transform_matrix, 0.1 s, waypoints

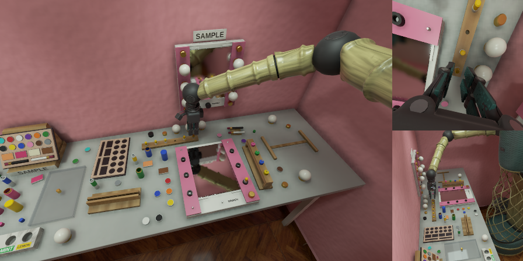R 842 -154 880, 6 -2 -100, 96 -28 6, 25. Camera 255 126 1541, 62 -32 -72, -46 -89 0
matrix: 0.281 0.958 0.060 0.842 0.960 -0.280 -0.016 -0.154 0.001 0.062 -0.998 0.880; gripper: 0.025

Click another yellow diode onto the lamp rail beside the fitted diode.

matrix: 0.281 0.958 0.060 0.842 0.960 -0.280 -0.016 -0.155 0.002 0.062 -0.998 0.865
